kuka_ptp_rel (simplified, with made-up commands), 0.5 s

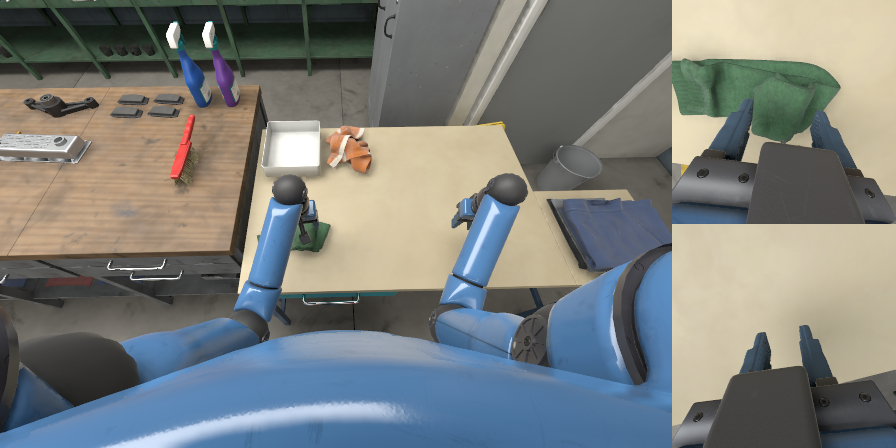R joints 29 8 111 3 -110 -16, 454 -406 901, 17 -3 -99, -19 -98 0, 35. L joints -20 10 106 -1 -108 23, 486 71 885, 14 -3 -99, 5 -100 4, 67. Torso joints 688. Base. Camera 95 -4 1596, 48 -3 -88, -6 -100 0

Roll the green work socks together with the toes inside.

R: PTP_REL {A1 -0.02, A2 -0.03, A3 0.07, A4 -0.01, A5 -0.03, A6 0.02}
L: PTP_REL {A1 -6.34, A2 3.63, A3 -6.11, A4 -9.04, A5 -2.52, A6 2.42}
L: GRIP(70.0)
